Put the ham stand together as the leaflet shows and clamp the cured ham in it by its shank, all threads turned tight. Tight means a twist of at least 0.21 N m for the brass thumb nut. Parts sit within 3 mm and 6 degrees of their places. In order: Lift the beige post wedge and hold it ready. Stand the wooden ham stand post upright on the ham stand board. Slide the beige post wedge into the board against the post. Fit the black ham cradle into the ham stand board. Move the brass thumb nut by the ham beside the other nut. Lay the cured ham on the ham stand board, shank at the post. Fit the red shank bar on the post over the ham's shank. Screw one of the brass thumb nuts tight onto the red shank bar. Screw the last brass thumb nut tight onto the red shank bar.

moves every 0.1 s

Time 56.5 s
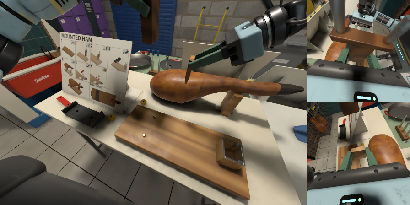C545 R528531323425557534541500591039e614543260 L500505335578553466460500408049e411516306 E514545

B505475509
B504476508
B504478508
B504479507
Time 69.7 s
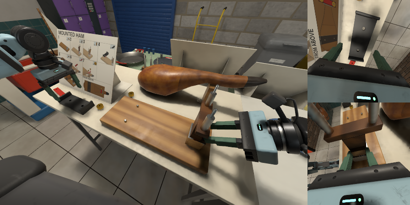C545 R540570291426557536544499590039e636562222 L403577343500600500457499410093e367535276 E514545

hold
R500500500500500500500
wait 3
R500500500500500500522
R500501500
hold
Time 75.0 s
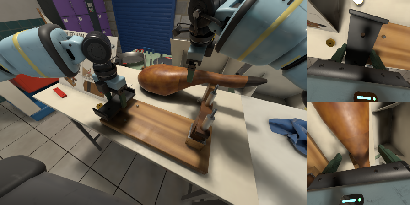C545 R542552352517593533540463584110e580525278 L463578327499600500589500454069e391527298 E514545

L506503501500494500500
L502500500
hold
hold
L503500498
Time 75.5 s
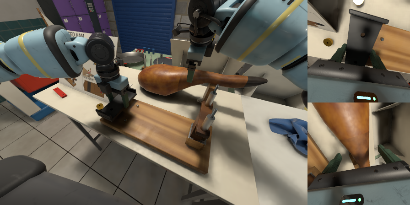C545 R542552352517593533540463584110e580525278 L464579328499600500590500457069e392528299 E514545

L507501496
L513502493
L518502490500501499500
L521502488
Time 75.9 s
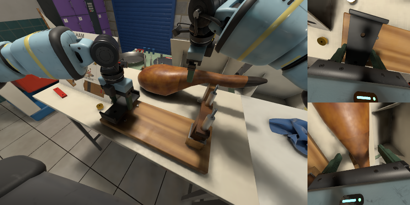C545 R542552352517593533540463584110e580525278 L469580325500600500590500456069e395528301 E514545

L521503487e515496507
L518503489
L514502492
L508502495
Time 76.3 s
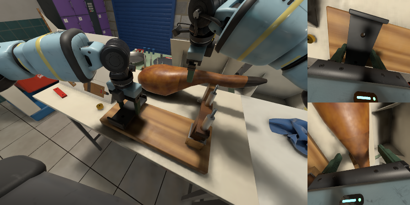C545 R542552352517593533540463584110e580525278 L477581320500600500590500456069e401527304 E514545

L504503498
L501505499
L500507500500501500500
L500507500
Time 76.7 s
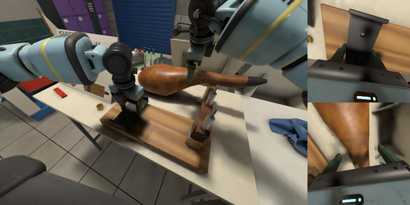C545 R542552352517593533540463584110e580525278 L478583319500600500590500455069e402528304 E514545

L500506500
L500504500
L500502500
hold
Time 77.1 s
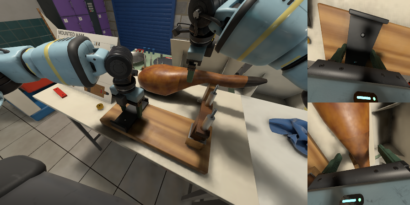C545 R542552352517593533540463584110e580525278 L478585320500600499589500455069e402529305 E514545

L500501500
hold
hold
L500501500500500500522
hold
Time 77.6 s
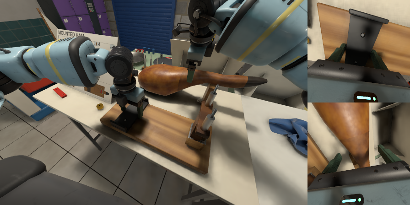C545 R542552352517593533540463584110e580525278 L478585319500600499589500455083e402529305 E514545

hold
hold
hold
hold
L500495500
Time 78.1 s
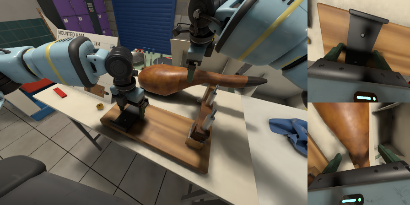C545 R542552352517593533540463584110e580525278 L478585320500600499589500455091e402529305 E514545

L500489501501499500500
L499481509503496500500
L496474520505492500500
L494472535510484500500e500482496
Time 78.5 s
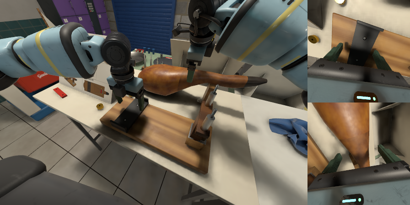C545 R542552352517593533540463584110e580525278 L476576326500600505593502464091e402526304 E514545

L492476548514477499460
L490487555517473498460
L489499556518473497460
L489509547516477497500
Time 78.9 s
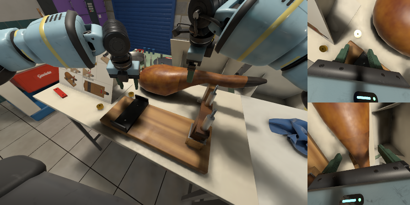C545 R542552352517593533540463584110e580525278 L472572349496596529600503503048e403522304 E514545

L490513533512484497500
L495509517507492498500e499502500
L498504506
hold
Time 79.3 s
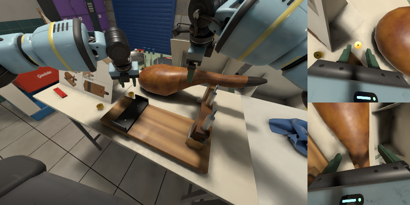C545 R542552352517593533540463584110e580525278 L470575356495593536599500514044e403524304 E514545

hold
R500503501 L500504499
R501508502 L500507499
R502514503 L500513500
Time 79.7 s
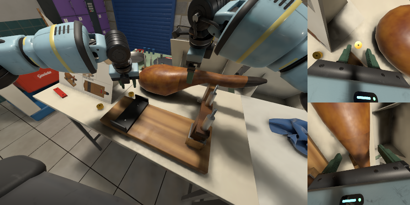C545 R543554353517593533540463584110e581526278 L470577355495593536599500514044e402524304 E514545

R503519504500499500500 L501519501
R503522506 L500523503
R503523507 L500523504
R503521507 L499521504
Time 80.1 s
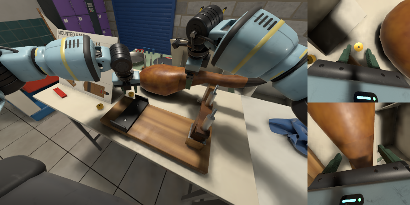C545 R544564356516593533540463584110e582530279 L470587357495593536599500514044e403529305 E514545

R503519506 L500517503
R503515505 L500511502
R502511504 L500506500
R501507502
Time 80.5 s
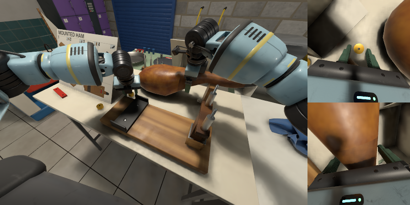C545 R545570358516593533540463584110e582534279 L470591357495593536599500514044e403532306 E514545

R501503501
hold
hold
R500500500500500500460 L500500500500500500460
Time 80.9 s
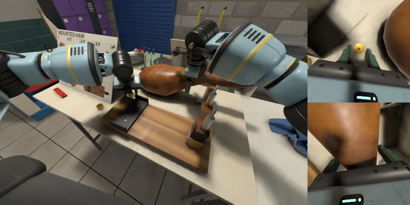C545 R545570358516593533540463584108e582534279 L470591357495593536599500514044e403532306 E514545

R500500500500500500460 L500500501500500500460
R500501500500500500460 L500500501500500500460
R500500501501500500490 L500501500499500500471
R500500501501500500490
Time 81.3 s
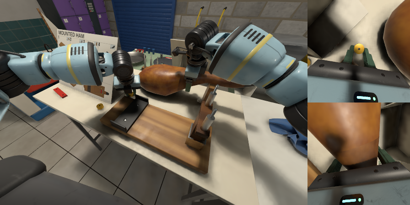C545 R545570358516593533540463584092e582534279 L470591357495593536599500514028e403532306 E514545

R500500501500500500490 L500501500500500500500
hold
hold
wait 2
L500497499e500495499
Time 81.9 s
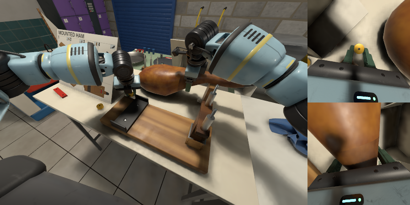C545 R545570358516593533539463584092e582534279 L470591357495593536599500514028e403532306 E514545

L500492498
L500482496
L498475492
L493470486500499500500
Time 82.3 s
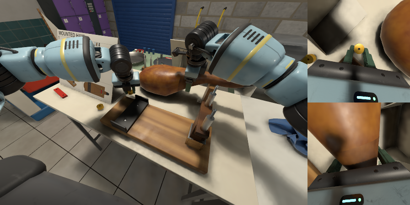C545 R545571358516593533539463584092e582535279 L470585355495593536599500514028e402529305 E514545

L487469480
L479470475500497500500e478486485
L471475471499495500500e473488481
R500500501 L464483471499494500500e466496477
